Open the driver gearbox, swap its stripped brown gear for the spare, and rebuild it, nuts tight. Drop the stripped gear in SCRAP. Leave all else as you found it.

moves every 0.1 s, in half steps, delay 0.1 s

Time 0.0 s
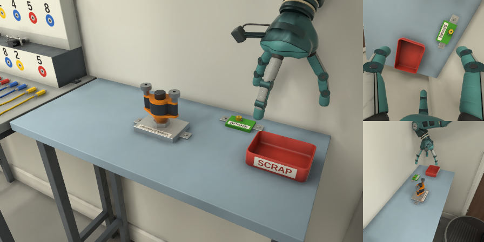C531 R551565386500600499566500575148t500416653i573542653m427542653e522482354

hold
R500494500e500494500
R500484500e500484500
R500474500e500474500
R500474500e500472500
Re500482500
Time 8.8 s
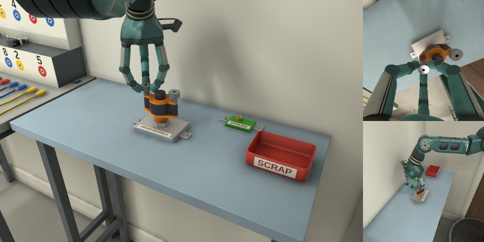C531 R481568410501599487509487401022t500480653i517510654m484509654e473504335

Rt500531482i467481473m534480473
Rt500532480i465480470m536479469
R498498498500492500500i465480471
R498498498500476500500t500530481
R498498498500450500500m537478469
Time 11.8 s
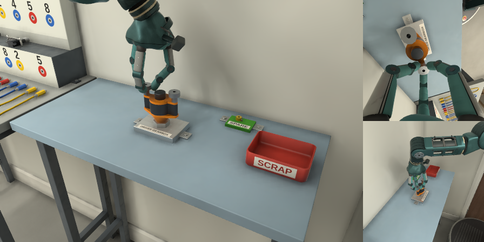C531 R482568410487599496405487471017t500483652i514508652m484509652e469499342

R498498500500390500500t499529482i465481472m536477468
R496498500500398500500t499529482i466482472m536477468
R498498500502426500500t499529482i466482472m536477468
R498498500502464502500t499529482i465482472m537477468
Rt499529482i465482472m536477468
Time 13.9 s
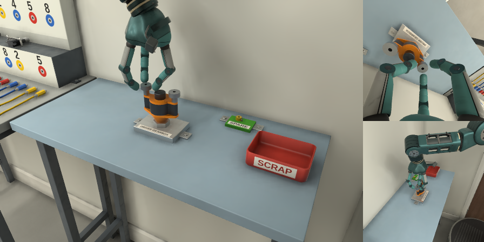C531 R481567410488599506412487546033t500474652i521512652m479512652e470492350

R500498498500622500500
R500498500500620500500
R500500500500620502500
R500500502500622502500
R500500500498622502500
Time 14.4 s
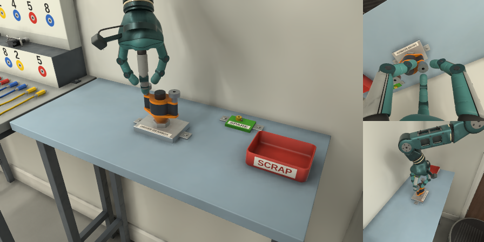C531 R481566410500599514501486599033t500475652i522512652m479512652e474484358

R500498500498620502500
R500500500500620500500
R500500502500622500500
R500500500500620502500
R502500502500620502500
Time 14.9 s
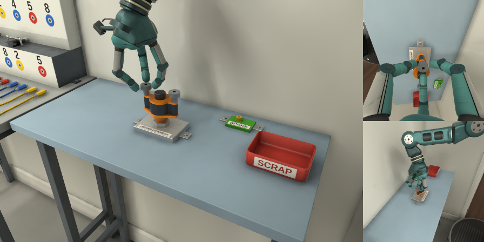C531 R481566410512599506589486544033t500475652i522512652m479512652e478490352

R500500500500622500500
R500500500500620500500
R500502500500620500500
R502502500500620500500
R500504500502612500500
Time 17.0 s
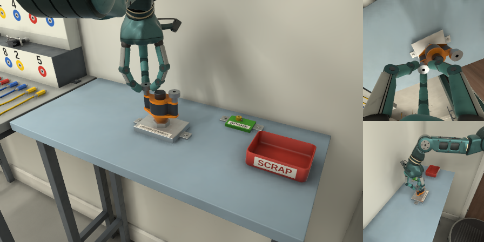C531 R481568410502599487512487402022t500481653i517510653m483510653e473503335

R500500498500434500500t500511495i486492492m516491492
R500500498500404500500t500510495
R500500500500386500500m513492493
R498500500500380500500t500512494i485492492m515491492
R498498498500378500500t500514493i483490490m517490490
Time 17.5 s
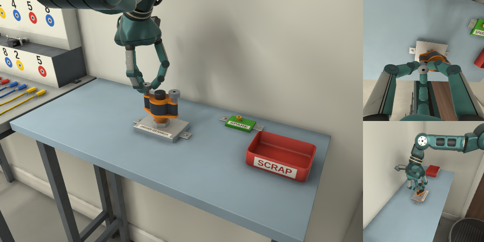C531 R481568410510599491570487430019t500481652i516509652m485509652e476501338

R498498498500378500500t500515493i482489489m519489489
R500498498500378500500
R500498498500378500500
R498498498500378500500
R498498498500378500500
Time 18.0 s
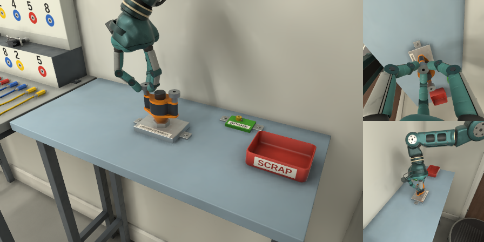C531 R482568410513599505594486531019t500481652i515509652m485508652e479492350

R500498498500378500500
R500498498500378498500
R500498498500378498500
R500498498500378498500
R500498498500378498500
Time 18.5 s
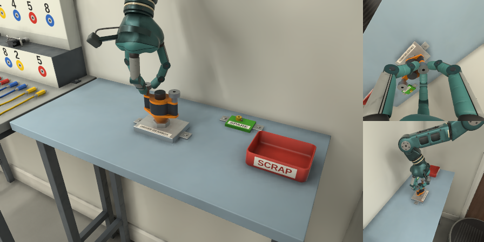C531 R482568410502599514515486598019t500482652i515509652m485509652e476482359

R500498498500378498500
R500498498500378498500
R500498498502378498500
R500498498502376500500
R500498500502376500500
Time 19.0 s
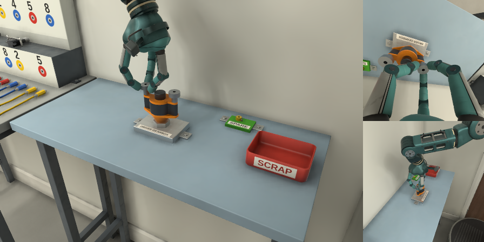C531 R481568410489599507420487558019t500482652i515509652m485509652e470490353

R500500500502378500500
R500498500504378498500
R500498500504378500500
R500498500502378500500
R500498500502384500500
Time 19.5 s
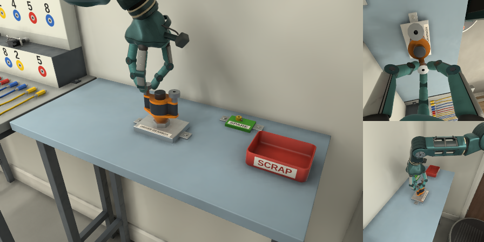C531 R481568410488599493412486455019t500481652i515509652m485509652e469500341

R500498500504396500500
R500498500504424502500
R500498500504462502500
hold
Rt500515492i483489489m518488489
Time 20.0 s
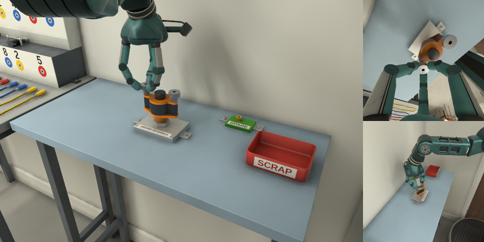C531 R481568410496599487468487406019t500481652i515509652m485509652e471503335

hold
Rt500508496i491494495m509494495
R502498500500502500500t500500501i499500500m501500500
R502498500500514500500t500499500i501500500m499500500
R502496500500532500500t500499500i501501500m499501500
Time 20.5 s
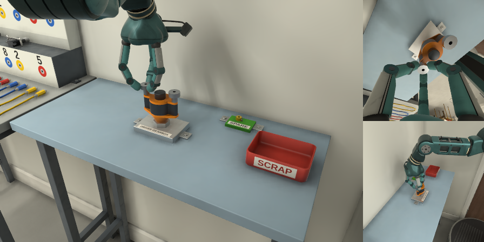C531 R481568410496599488467487407021t500480653i516509652m484509653e472504335

R500494500500560500500t500498499i502501499m499501499
R500492500500590500500t500498499m499501499
R500494498498612500500t500497499i503502500m498501499
R500496498500620500500t500498500m498501500
R500498500500622500500i503502501m497502501
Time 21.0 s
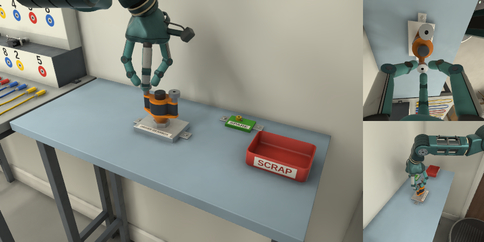C531 R481566410488599493413487452028t500476651i519511651m481511652e470502339

R500500500500622500500
R500500500500620500500
R498500500500620500500
R498498500500620500500t500499501
R500498500500622500500
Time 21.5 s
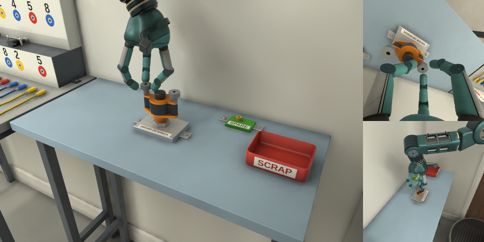C531 R481567410489599508418487555032t500476652i521512652m479512653e470493350

R500498498498622502500
R500498500498622502500
R500498500500622500500
R500500500500620500500
R500500500500620500500
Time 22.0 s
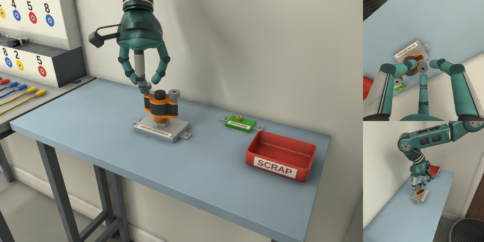C531 R481566410502599513512487598033t500475653i521512652m479512653e474483358

R500500500500622502500
R500500500500622502500
R500500502500622502500
R500500502500620500500
R500500500500620500500
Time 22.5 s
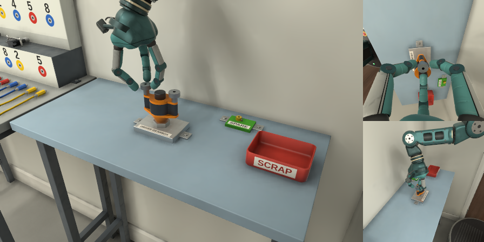C531 R481566410513599505593487534033t500475653i521512652m479512653e478490352

R500500500500620500500
R502500500500620502500
R502500500502620500500
R502502500502620500500
R500504500500614500500
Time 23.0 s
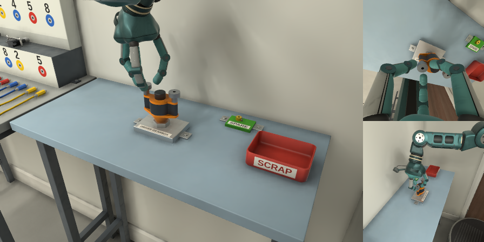C531 R481566410510599491573486433033t500475653i521512652m479512653e477500340

R500508500500600500500
R498508500502578500500
R498506500502552500500
R500502500500530500500
hold
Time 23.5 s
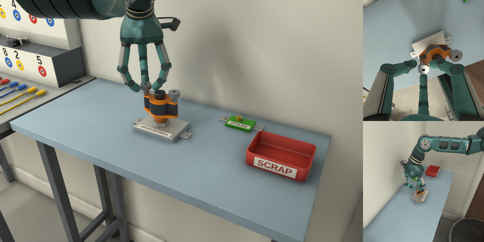C531 R481568410502599487511487401033t500475653i521512652m479512653e473504335

hold
hold
Rt500506500i496498501m505497500
R500502498i496498501
R500502498500498500500t500506500i495497500m505497500
Ri494497499m505497499
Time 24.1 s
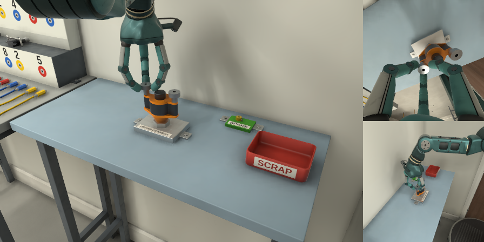C531 R481568410501599487509487401025t500479653i518510653m483510653e473504335

R500500500500494500500t500501499i494497499m503498499
R500500500500488500500t500505497i495497497m505497497
R500500500500472500500t500512495i488493493m513493493
R500500500500450500500t500517492i481489488m520488488
R500500498498418500500t500518492i480488488m521488488
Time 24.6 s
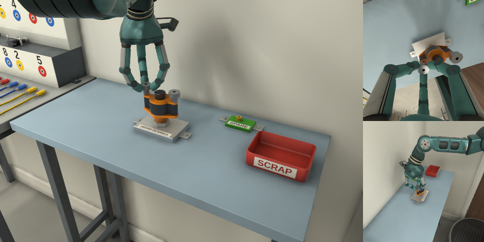C531 R481568410503599488524487404020t500481652i516509652m484509652e474503335

R500498498498394500500
R500498498500382500500i480488487
R500498498500378500500t500516492
R500498498500376500500
R500498498500378500500
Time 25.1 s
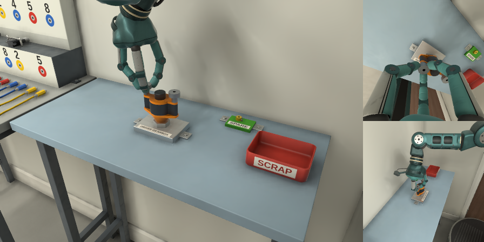C531 R481568410513599496593486467019t500482652i516509652m485509652e477499341

R502498498498380500500
R502498498498378500500
R500498500498378500500
R500498500500378500500
R500498500500376500500
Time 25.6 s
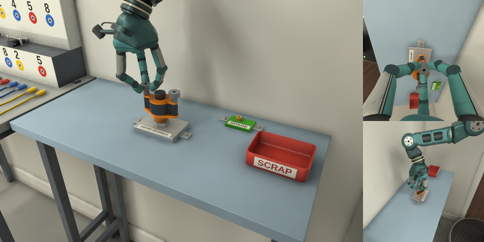C531 R481568410510599509572487568019t500482652i516509652m485509652e478488354

R500498500500376500500
R500498500500378498500
R500498500500378498500
R500498500500378498500
R500498500502376498500
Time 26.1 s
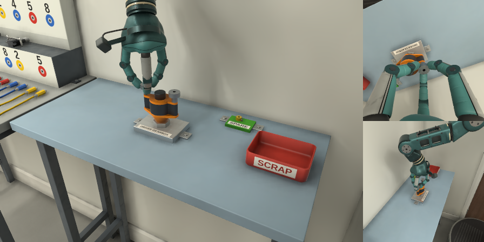C531 R482568410496599512473487595019t500482652i516509652m485509652e474482359

R498498500502378498500
R498498500502378498500
R498498500500376498500
R498498500502376500500
R498498500502378500500
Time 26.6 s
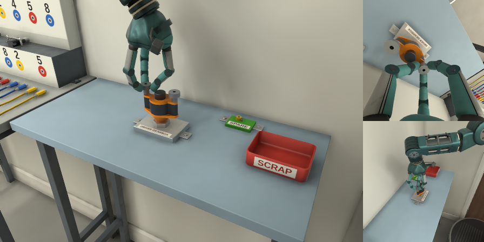C531 R482568410487599502403487519019t500482652i515509652m485509652e470494349

R498498498502378500500
R498498498502378500500
R498498498504380500500
R498498498504390500500
R498498498504406500500
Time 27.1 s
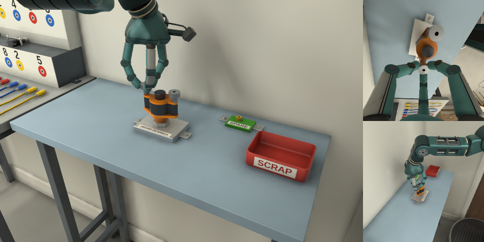C531 R481568410492599489438486423019t500482652i515509652m485509652e470502338

R500498498502444500500
R500498498502478500500
hold
hold
R502498498500504502500t500512495i484491491m515491491
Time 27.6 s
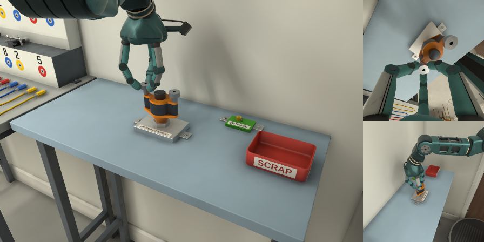C531 R481568410497599488469487406019t500482652i516509652m485509652e471504335

R502498498500508502500t500504498i494497497m506497497
R502496498500524500500t500499500i501500500m499500500
R500494498500544500500t500499500i501501500
R500494498500576500500t500499500i502501500m499501500
R500494498500604500500t500499500i502501500
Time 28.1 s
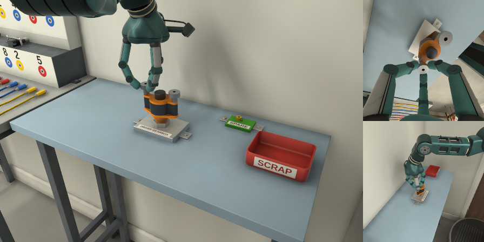C531 R481567410493599488448486416023t500479653i517510653m483510653e471503336

R500494498500618500500t500496499i504503500m495503499
R500496500500622500500t500495499m495503499
R500500500500620500500
R500500500500620500500t500499500m498501500
R498500500500620500500
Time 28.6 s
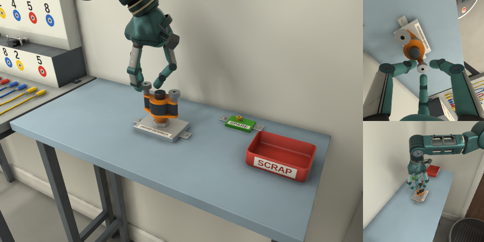C531 R481567410486599501401486505034t500474652i521512653m478513652e469498344

R498498498498622500500
R500498498498622500500
R500498500500620500500
R500500500500622500500
R500500500500622500500
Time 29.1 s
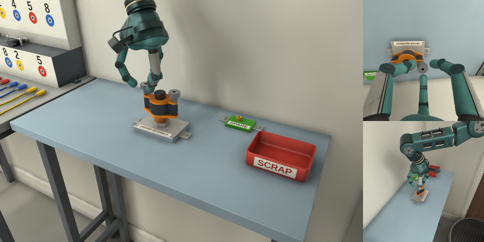C531 R481566410495599513459486590034t500474652i521512653m478513652e472487355

R500498500498622500500
R500498500500620502500
R500500502500620502500
R500502500500620502500
R500500502500622500500
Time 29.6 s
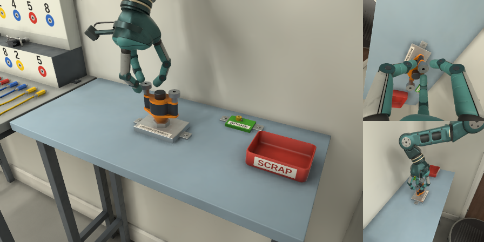C531 R481566410508599510561487578034t500474652i521512653m478513652e477485356

R500500500500622500500
R500500500500620502500
R502500500500620502500
R502500500500620500500
R500500500500622500500
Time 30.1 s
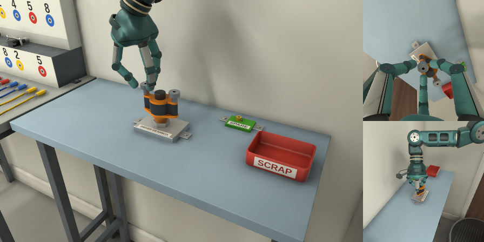C531 R481566410513599497597487481034t500474652i521512653m478513652e478495346

R500502500500622500500
R500502500502618500500
R500504500502606500500
R500506500502590500500
R500506502500564500500
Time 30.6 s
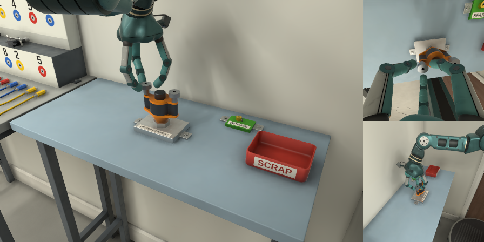C531 R481567410505599488534487407034t500474652i521512653m478513652e475503336

R500504500500540500500
R500500500500518500500
R500500498500506500500
hold
hold
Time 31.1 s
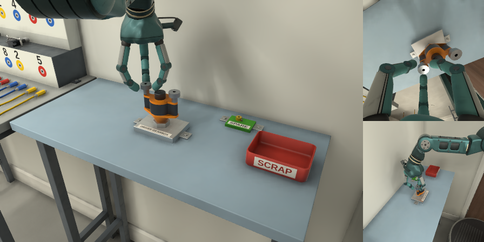C531 R481567410501599487508487401034t500474652i521512653m478513652e473504335

Rt500502500i497498500m502499500
R498502500500498500500t500504500i495497500m504498500
hold
R500500500500498500500t500504501i495497500m504498501
R500498500500494500500t500504500i499500499m504498500
R500498500500488500500t500505500i500500499m504498500
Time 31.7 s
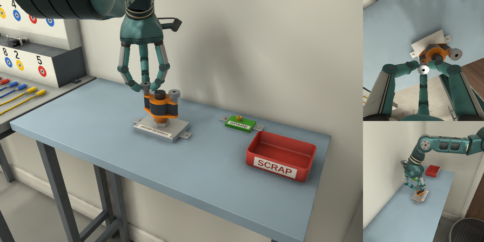C531 R481568410502599487510487401024t500479653i517510653m482511653e473504335

R500500500500472500500t500501500m505497500
R498500500500450500500t500503499i496498499m503498499
R498500498498418500500t500508496i488493495m511494494
R500500498498394500500t500513494i484491492m515492491
R500500498500382500500t500513494i484491492
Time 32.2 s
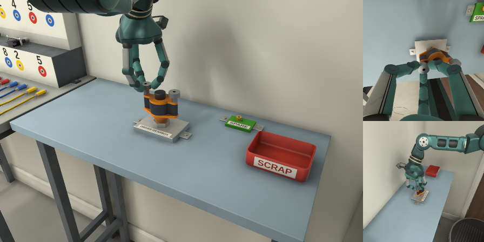C531 R481568410508599488554486417020t500481652i517510652m485509652e475503336

R500500498502378500500t500514493i482490490m516491490
R502498498500378500500t500515492i481489488m517490489
R502498500500378500500i480488488m518490489
R502498500498378500500t500515493
R500498500500378500500i480488488
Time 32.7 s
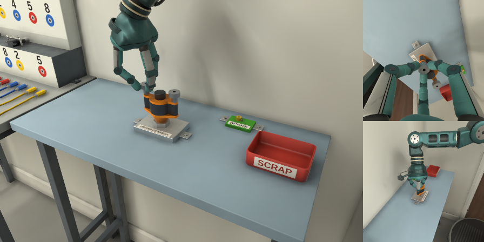C531 R481568410513599502599486509019t500482652i516509652m486508652e478495346

R500498500500378500500
R500498500500378500500
R500498500500378498500
R500498500500378498500
R500498500500376498500
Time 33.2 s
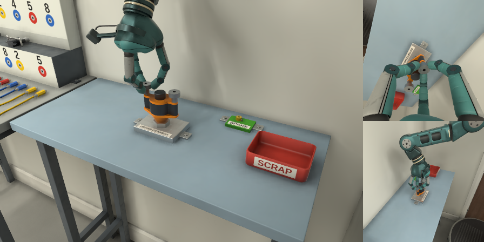C531 R482568410504599513537486592019t500482652i516509652m485508652e477484357

R498498500500376498500
R498498500500376496500
R498498500502376498500
R498498500502378498500
R498498500502378498500
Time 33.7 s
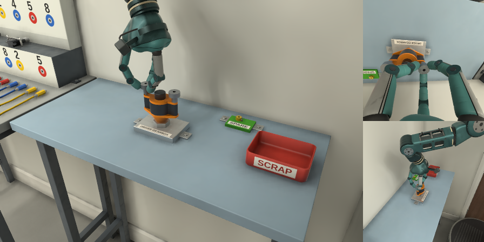C531 R482568410490599510435486574019t500482652i516509652m485509652e472487355

R498498500502376496500
R498498500502376498500
R496498498502378498500
R496498498502378498500
R498498498502376500500
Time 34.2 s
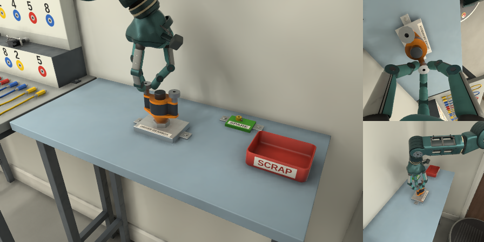C531 R481568410487599496404486476019t500482652i516509652m485508652e469498344

R498498498502378500500
R498498498504390500500
R498498498504408500500
R500498498504444500500
R502498498502478500500
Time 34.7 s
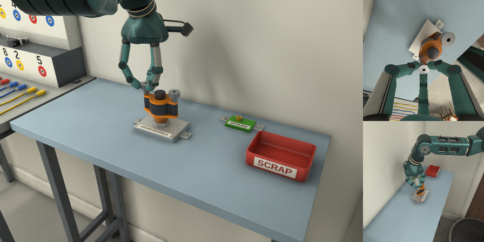C531 R481568410495599487464486408019t500482652i516509652m486508652e471503336

hold
Ri481487488m519490489
Rt500512495i485490492m514492492
Rt500504499i495497498m505497498
R502498498500506500500t500499500i501500500m499500500
R502498498500524500500t500499500
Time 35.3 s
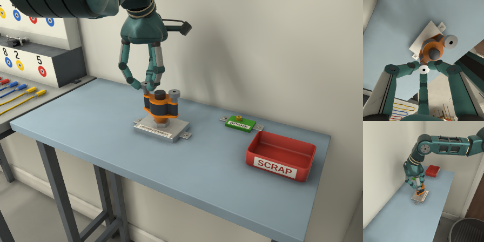C531 R481567410496599487468487406020t500481652i516509652m485509652e472503335

R502496498500544500500t500499499i501501499m499501499
R500496498500576500500t500499499i502501499m499501499
R500494498500604500500t500497499i504502500m496502499
R500496498500618500500t500496500m495503500
R500498500500622498500t500496500m496502501
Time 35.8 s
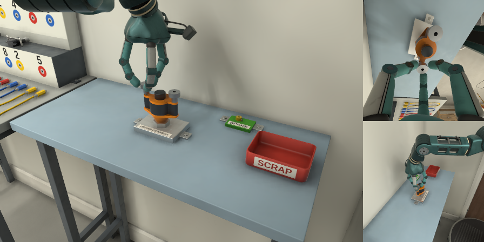C531 R481567410489599491425486435027t500478652i519511652m482510652e470502338

R500500502500620498500t500499501
R500498502500622500500
R500498500500622500500t500501500
R500498498500620500500
R498500498498620500500
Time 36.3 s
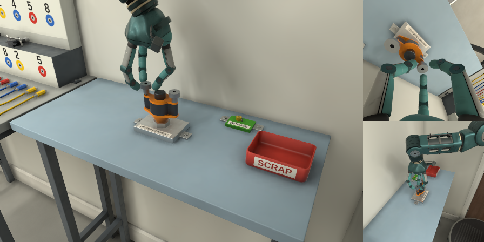C531 R481566410488599505408486537033t500475653i521512652m478513653e470494349

R498500500498620500500
R500498500500622500500
R500498500500622500500
R500498500500622502500
R500498500500620502500
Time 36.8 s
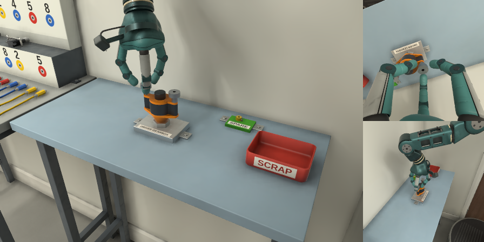C531 R481567410499599513491487599033t500475652i521512652m478513653e474484358

R502500500500620500500
R500500500500622500500
R500500502500620502500
R500500502500620502500
R500500502500620502500
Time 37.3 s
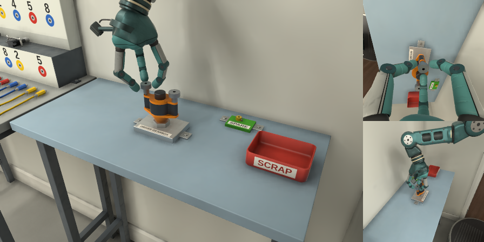C531 R481566410512599507583486554033t500475652i521512652m478513653e478489353

R500502500500622502500
R502502500500622500500
R502500500500620500500
R500500500500620500500
R500502500500618500500
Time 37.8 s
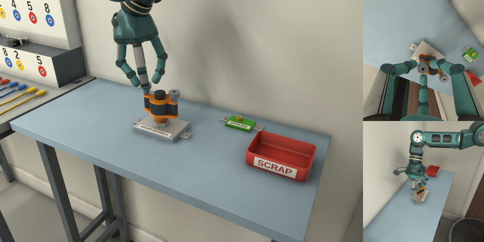C531 R481566410512599493586486451033t500475652i521512652m478513653e477499341

R500504500502606500500
R500504500502590500500
R500504500500564500500
R500502500500540500500
R500502500500520500500
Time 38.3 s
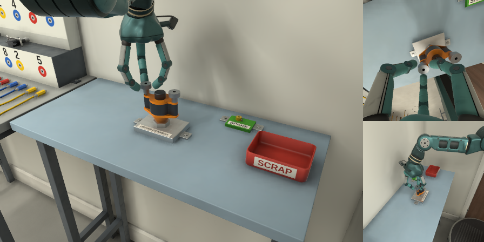C531 R481567410502599487517487402033t500475652i521512652m478513653e474503335

hold
hold
hold
R500500498t500505500i497498500m505497500
R500500498500498500500
Rt500505500i496498500m505497500
